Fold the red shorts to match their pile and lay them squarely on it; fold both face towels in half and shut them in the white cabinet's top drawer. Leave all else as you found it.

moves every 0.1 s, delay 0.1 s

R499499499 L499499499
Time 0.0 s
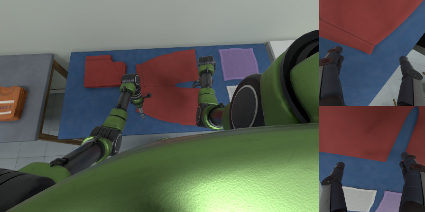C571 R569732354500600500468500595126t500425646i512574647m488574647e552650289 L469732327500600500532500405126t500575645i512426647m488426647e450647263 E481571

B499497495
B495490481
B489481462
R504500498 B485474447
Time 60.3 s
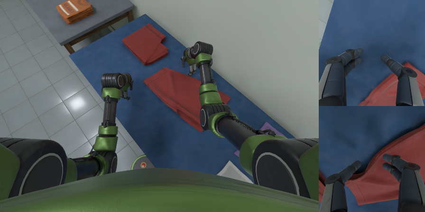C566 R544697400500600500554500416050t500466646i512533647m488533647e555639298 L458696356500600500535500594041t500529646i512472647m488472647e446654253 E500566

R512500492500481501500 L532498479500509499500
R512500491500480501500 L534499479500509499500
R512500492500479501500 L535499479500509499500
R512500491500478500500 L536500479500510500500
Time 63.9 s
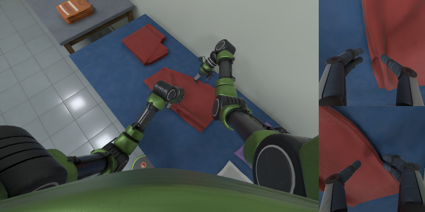C566 R565699381500600500590500544050t500466646i512533647m488533647e566634304 L520696338500600500585500553041t500529646i512472647m488472647e455653260 E500566

R499500499500499500500 L499501499
R499501500500498500500 L499503499
R498502501500497500500 L499505500501500499500
R498502501500497500500 L499506500
R498503501500496501500 L499508500
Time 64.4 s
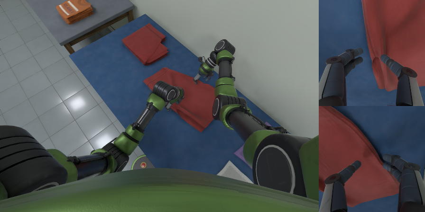C566 R565700382500600500589500545050t500466646i512533647m488533647e566633305 L520697338500600500585500553041t500529646i512472647m488472647e455653259 E500566

R499504500500496501500 L499509500501500498500
R499505500499496501500 L499510499
R500506500499496501500 L499510500501500498500
R499506500499496501500 L499510499
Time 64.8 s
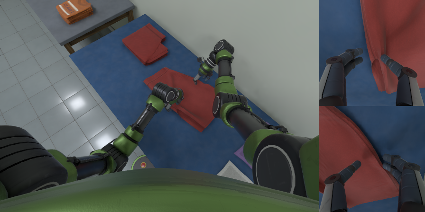C566 R565702382499600499587502550050t500466646i512533647m488533647e566631307 L520701338502600501585498553041t500529646i512472647m488472647e454653258 E500566

R499506499500496501500 L499509500501500499500
R499507499500497501500 L499509500502500498500
R500506499500498501500 L500508500
R500505499499498501500 L500507499
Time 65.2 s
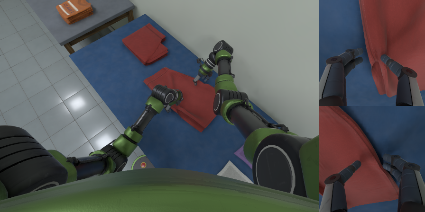C566 R565704382497600498585503553050t500466646i512533647m488533647e566630309 L520704339504600502585496553041t500529646i512472647m488472647e453654257 E500566

R500504499 L499505499
L499503499
hold
hold
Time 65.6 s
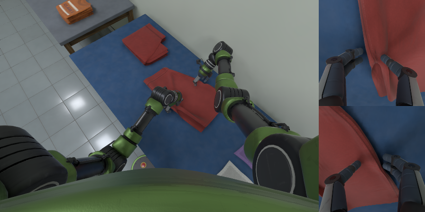C566 R565706382497600497584504554050t500466646i512533647m488533647e567628311 L520706339504600503585495553040t500529646i512472647m488472647e453654257 E500566

hold
hold
R499500499 L500500499
R499501499 L500501499
R499502499 L500502499
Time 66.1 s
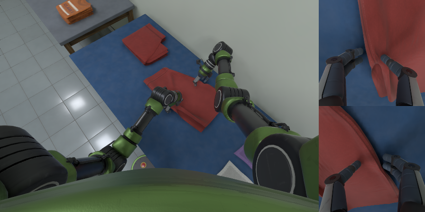C566 R565706382497600497584504554050t500466646i512533647m488533647e567628311 L520706339504600503585495553040t500529646i512472647m488472647e453654257 E500566

R499502498 L499503500
R499502498 L499503500
R499502498 L499503500
R499503499 L500502499
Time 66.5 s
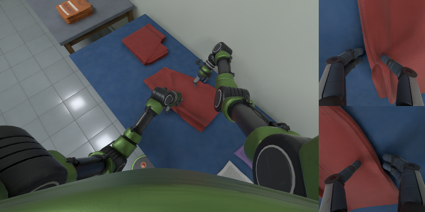C566 R565707382497600497584504554050t500466646i512533647m488533647e567628311 L520707339504600503585495553040t500529646i512472647m488472647e453654257 E500566

R499503499
L500501499
L499502499
L500503500
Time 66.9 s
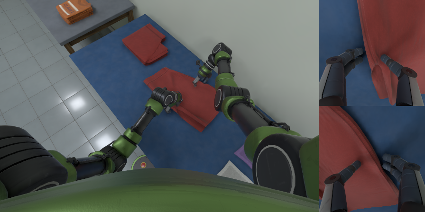C566 R565707383497600498584504554050t500466646i512533647m488533647e567627312 L520707339504600503585495553041t500529646i512472647m488472647e453654258 E500566

L500504500
hold
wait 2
Lt500501500
Rt500500499
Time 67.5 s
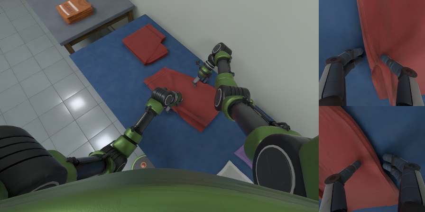C566 R565707383497600498584504554050t500466645i512533647m488533647e567627312 L521708339504600503585495553041t500529645i512472646m488471646e453654258 E500566

hold
Rt500505500i500495500m500495500 Lt500495500i500505500m500505500
R498502498t500504500 L500502500501500499500
R497502497500499501500m500495500 L501502501
R496501496t500505500i500495500m500495500 L502502501501500498500t500495500i500504500m500504500
R496501496499500501500i500495500m500495500 L502501501t500495500i500504500m500504500
R496501496499500501500i500495500m500495500 L502501501501500498500t500495500i500504500
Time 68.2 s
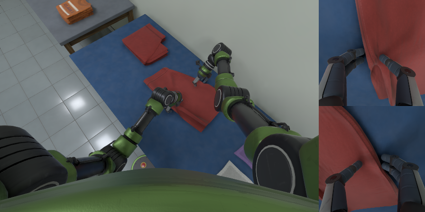C566 R564707382496600498583504555041t500471645i512528647m488529647e567628311 L521708340505600504584494553032t500525645i512476646m488475646e453654258 E500566

R496501496t500504500i500495500m500495500 L503501501t500495500i500504500m500504500
R496502496499500501500t500504500i500495500m500495500 L503502501t500495500i500504501m500504501
R495502495t500504500i500495500m500495500 L503502501501500499500t500495500i500504501
R495501495499500501500t500504500i500495500m500495500 L502501501501500498500t500495500i500504500m500504500
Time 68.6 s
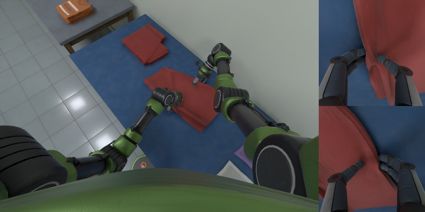C566 R563707382496600497584505555032t500475645i512523647m488525647e566628311 L522708340506600504584492553023t500520646i512480647m488479646e453654258 E500566

Rt500504500i500495500m500495500 L503502501t500494500i500506500m500505500
R496502496499500502500t500504500i500495500m500495500 L503502501501500498500t500494500i500506500m500505500
R496502496t500504501i500495500m500495500 L503502501t500494500m500505500
R495502496t500504500i500495500m500495500 Lt500494500i500506500m500506500
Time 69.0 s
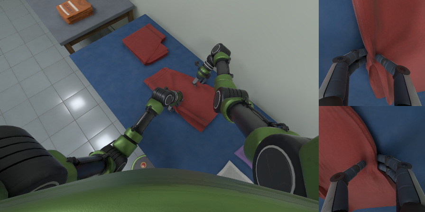C566 R562707381495600496584507555022t500479645i512517647m488520647e566629311 L523707341508600505584490553015t500515646i512484647m488483647e453654258 E500566

R495502495t500504500i500495500m500495500 L501502500t500493499i500506499
R495502496499500501500t500505500i500495500m500495500 Lt500493499i500507499m500506499
R496502496i500495500m500495500 L500501499t500498499i500507499m500507499
Rt500504501i500495500m500495500
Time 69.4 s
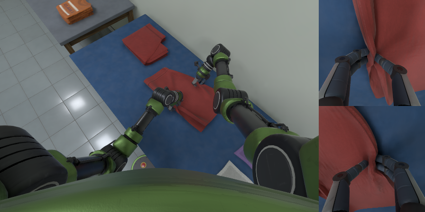C566 R561707380494600496584507554014t500484645i512513647m488517647e566629310 L524707341509599506584490553008t500511646i512486647m488485647e454654258 E500566

R497502497t500504500i500495500m500495500 L499502499i500507499m500507499
Rt500505500i500494500m500494500 Li500507499m500507499
Rt500506500i500494500m500494500 Li500507499m500507499
R499502498t500501500i500493499m500493499 Li500502499m500507499
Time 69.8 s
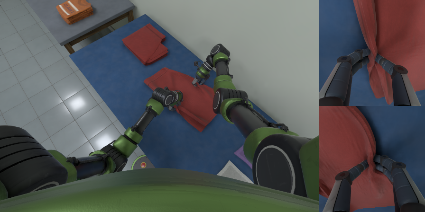C566 R561707380493600495583508554007t500487646i512509648m488514647e566629310 L524707341509599506584490553007t500512646i512489648m488488647e453654258 E500566

Ri500496499m500492499 Li500502499m500507499
Rt500500499i500497498m500492499 Lm500508499
Rt500503499i500496498m500497499 Lt500497499i500504499m500504499
Rt500514494i500487495m500489495 Lt500486494i500513495m500512495
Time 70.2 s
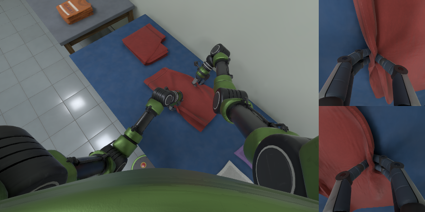C566 R561707380493600495583508554006t500486646i512508648m488510648e566629310 L523707341509599506584490553005t500513646i512489648m488492648e453654258 E500566

Rt500524487i500480490m500481490 Lt500475487i500521490m500520489
Rt500530482i500475486m500476487 Lt500470482i500525487m500525486
L500501500m500524487
Rt500527485 Lt500474484
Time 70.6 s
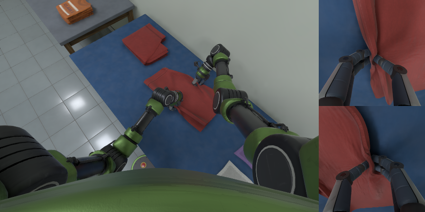C566 R561708380493600495583508554000t500491644i512506647m488508646e566629310 L523708341509599506584490553000t500509644i512493646m488493647e453654258 E500566

Rt500526485
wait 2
R499500498 L500500499
R499495498e500494501 L500495499e501495501
R499487498e500486501 L500487499e501486501
R499477498e500478500 L500478500e501478501
R499468499e500474500 L500469499e501473501
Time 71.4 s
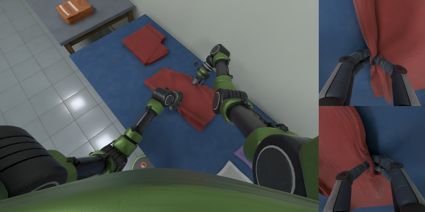C566 R560708379493600495583509554000t500491644i512506647m488507646e566629309 L523707341509599505584490553000t500509644i512493646m488493647e453653258 E500566

R499466498e500473500 L500466499e500472501
R499467498e500472501 L499467499e500472501
R499470499e500471502 L499470499e500472501
R499472499e500470503 L499473499e500472501
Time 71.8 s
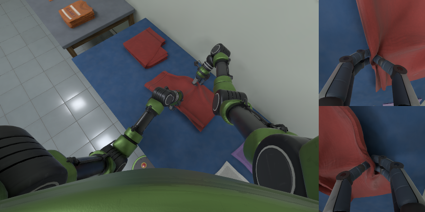C566 R560706379493600495583508554000t500491644i512506647m488507646e565629309 L524706341509599506584490553000t500508644i512494646m488493647e453652258 E500566

R499476499e501468504 L499476499e500472501
R499483499e501473505 L499483499e500477501
hold
hold
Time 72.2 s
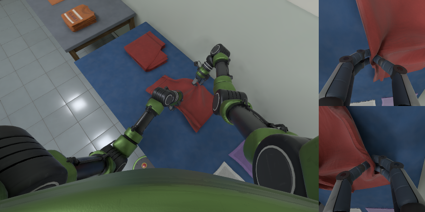C566 R560708379493600495583509554000t500491644i512506647m488507646e566629309 L523707341509599506584490553000t500508644i512494646m488493647e453653258 E500566

hold
L500499499
hold
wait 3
R499496499 L499497499
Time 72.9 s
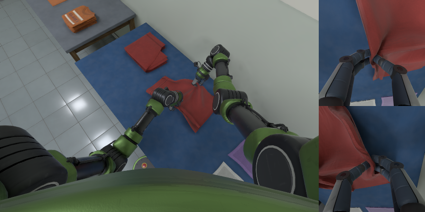C566 R560708379493600495583509554000t500491644i512506647m488507646e566630309 L524708341509599506584490553000t500508644i512494646m488493647e453654258 E500566

R499491499e500490502 L499492499e500492501
R499483499e500482502 L499484499e500484501
R499475498e500475502 L499475499e500476501
R499467498e500473500 L499468499e501473501
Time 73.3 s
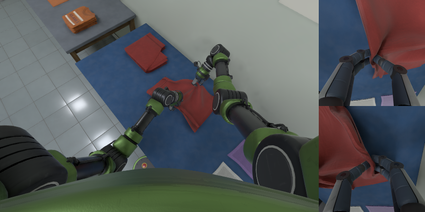C566 R560708379493600495583508554000t500491644i512506647m488507646e565630309 L523708341509599506584490553000t500508644i512494646m488493647e453654257 E500566

R499466498e500472500 L499466499e501472501
R500468498e500471501 L499468499e501472501
R500469499e501470502 L500469499e501472501
R500471499e501470502 L500471499e501472501
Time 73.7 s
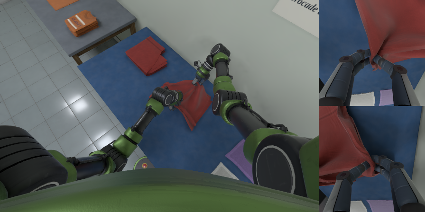C566 R560706379493600495583508554000t500491644i512506647m488507646e565632308 L523706341509599506584490553000t500508644i512494646m488493647e453655258 E500566

R499471499e500470502 L500471499e501472501
R499472499e500470502 L499472499e500472501
R499471498e500470502 L499472499e500472501
R499473498e501469503 L499473499e500472501
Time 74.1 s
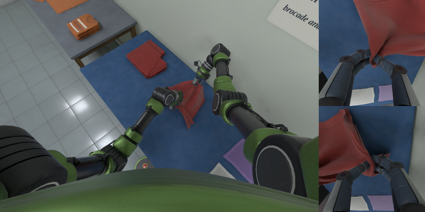C566 R560706379493600495583508554000t500491644i512506647m488507646e565630308 L524706341509599506584490553000t500508644i512494646m488493647e453654258 E500566

R499477499e501467505 L499478499e500472501
R499485499e501475505 L499485499e500480501
hold
hold
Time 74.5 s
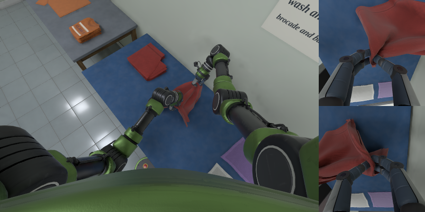C566 R560708379493600495583509554000t500491644i512506647m488507646e566630309 L523708341509599506584490553000t500508644i512494646m488493647e453654258 E500566

hold
hold
hold
R500495498501500501500 L499497498501501501500
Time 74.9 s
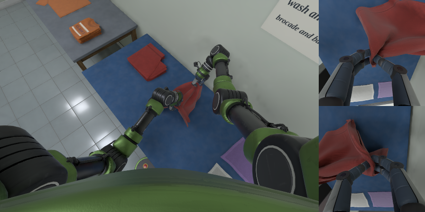C566 R560708379493600495583509554000t500491644i512506647m488507646e565630309 L523708341509599506584490553000t500508644i512494646m488493647e453654258 E500566

R501492498502501503500 L498494499501501503500
R501490497503502503500 L497491500502502504500
R501489497504503503500 L497489501503503505500
R501488497505503503500 L496488501504503505500
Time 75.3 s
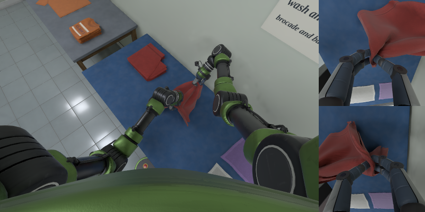C566 R561706379490599498584509553000t500491644i512506647m488507646e566632306 L523706341505600507586492551000t500508644i512494646m488493647e454653258 E500566

R501486497506504504500 L496487502504504506500
R500485497506504504500 L495486503504504506500
R500484497506505504500 L494484504505504506500
R499484498506505504500 L493483504505505506500
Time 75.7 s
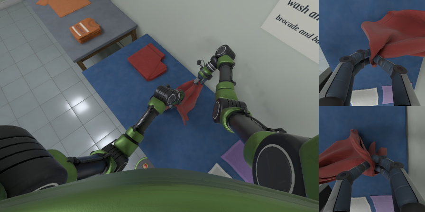C566 R561702379486599505586510550000t500491644i512506647m488507646e566637301 L521702343499599512588495547000t500508644i512494646m488493647e454653258 E500566

R499484498507505505500 L492483505506505506500
R499483498507506505500 L492483506506506507500
R498482498507506505500 L491483507506506507500
R497482498507507504500 L490483508507506506500
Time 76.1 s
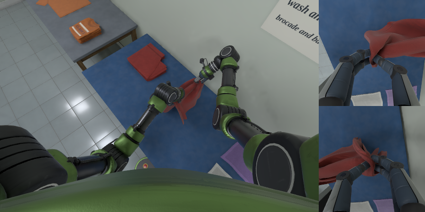C566 R561697379482598512588511546000t500491644i512506647m488507646e567639296 L519697345494598518591498542000t500508644i512494646m488493647e455653259 E500566

R497483498507507504500 L489483508507506505500
R496483499507507504500 L488484509506506505500
R496483499506507504500 L487484509506507505500
R495484500506507503500 L487485511505507504500
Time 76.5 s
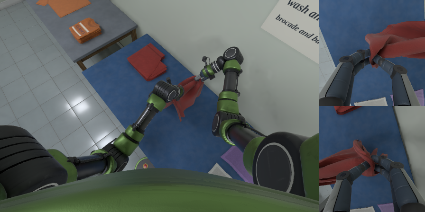C566 R560692379478595522591512539000t500491644i512506647m488507646e566643290 L516692348489596526594501535000t500508644i512494646m488493647e454653259 E500566

R494486499505507503500 L486485511505508503500
R493486499505508503500 L484486512505508503500
R491487499504508503500 L483486511505508502500
R489486499504508503500 L480487512505508502500
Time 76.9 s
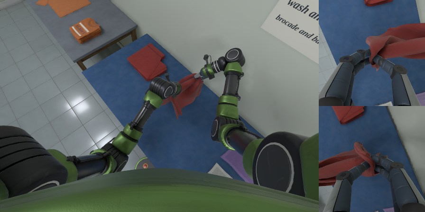C566 R558687379478593529594513532000t500491644i512506647m488507646e565646285 L511687353488594532596503527000t500508644i512494646m488493647e454653259 E500566

R486487499504508504500 L478487512505508501500
R484486499504508504500 L476487513504509501500
R482487499504508504500 L474487513504509500500
R480487499504508504500 L473487514504509500500
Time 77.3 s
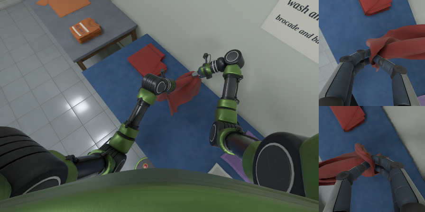C566 R553683380477591535596516524000t500491644i512506647m488507646e564648281 L504683357491592538598503517000t500508644i512494646m488493647e452653259 E500566

R479488499504508504500 L471488514504509500500
R476489499504507504500 L469488514505510499500
R475489499504507504500 L468489514504510499500
R474490499503507504500 L467490514504510498500
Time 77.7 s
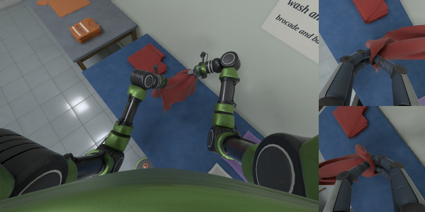C566 R547680380476589539597518518000t500491644i512506647m488507646e562649277 L496680362495591542600502508000t500508644i512494646m488493647e451654259 E500566

R473490499503507504500 L466490515503510498500
R472491499503507504500 L466491515503510498500
R471491499503506504500 L465491515503510498500
R471492499503506504500 L465492514502509497500
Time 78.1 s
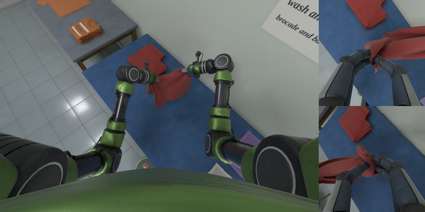C566 R537677380475586545597523510000t500491644i512506647m488507645e559651273 L484677368503589546600499495000t500508644i512494646m488493647e448653262 E500566

R471493499503506504500 L466493514502509497500
R471494499503506504500 L466494513502509497500
R472494499502506504500 L467494513501509497500
R472495499502505504500 L468495513501509497500
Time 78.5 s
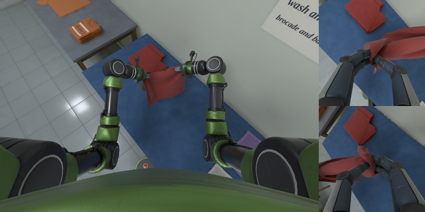C566 R529675380475584548596526505000t500491644i512506647m488507645e557652270 L475676372510588547599496486000t500508644i512494646m488493647e447653265 E500566

R473495499502505504500 L470495513500509497500
R474496500502504503500 L471496512500508497500
R476496500501504503500 L473496511500507498500
R478497499501503503500 L475497509500507498500
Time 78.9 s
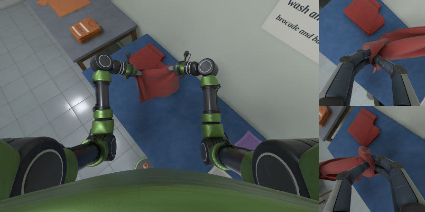C566 R521674381475582551596529500000t500491644i512506647m488507646e555652268 L466675376518587545597492477000t500508644i512494646m488493647e444651271 E500566

R480497499501503503500 L478497509500506498500
R482498499501503503500 L480498507500505498500
R485498499 L483498506500504498500
R490499498501502502500 L489498503500503499500
